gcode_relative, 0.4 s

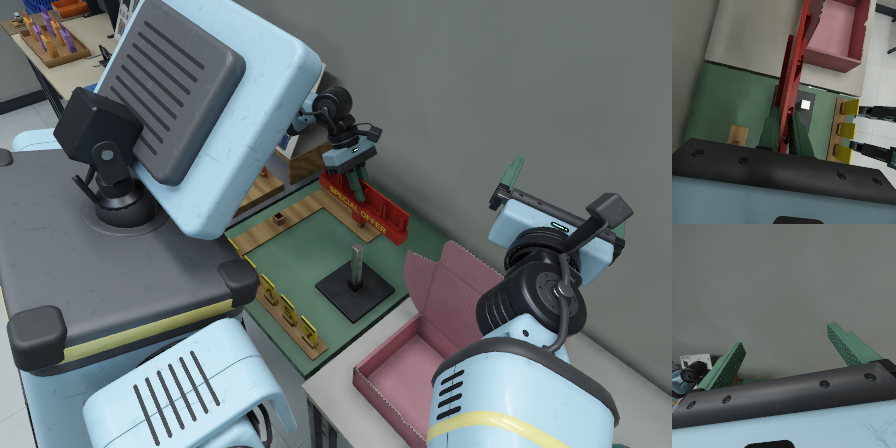R 513 -304 611, 89 44 -7, 43 -89 -13, 110. L 538 101 280, 6 -51 -86, -99 -12 0, 13. Base. Camera 54 -479 974, 40 56 -73, 82 -57 1

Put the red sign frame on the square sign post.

T2 G91 G1 X-39.1 Y-45.2 Z-6.4 A0.1 B-0.1 C-0.2 S0.3
